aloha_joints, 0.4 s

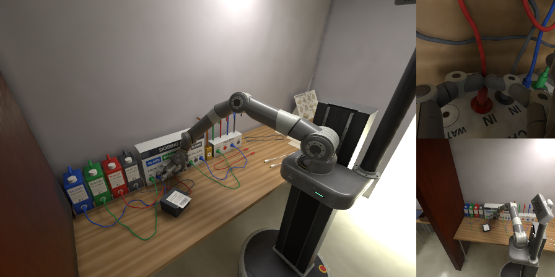R joints 77 70 18 69 2 34 -93, 444 -642 45, 43 -9 -90, 90 6 42, 0, tips 0 -14 159, 30 95 176, 0 8 162, -30 95 177. Torso joints 861. Base. Camera 816 268 841, -51 -71 -48, -81 59 -1
[1.347, 1.215, 0.317, 1.204, 0.041, 0.597, -1.618, 0.00, 0.000, -0.014, 0.159, 0.030, 0.095, 0.176, 0.000, 0.008, 0.162, -0.030, 0.095, 0.177, 0.861, 0.000, 0.000, 0.000]

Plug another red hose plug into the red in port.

[1.361, 1.199, 0.328, 1.214, 0.037, 0.556, -1.639, 0.00, 0.000, 0.004, 0.146, 0.030, 0.094, 0.176, 0.000, -0.020, 0.139, -0.030, 0.095, 0.177, 0.861, 0.000, 0.000, 0.000]
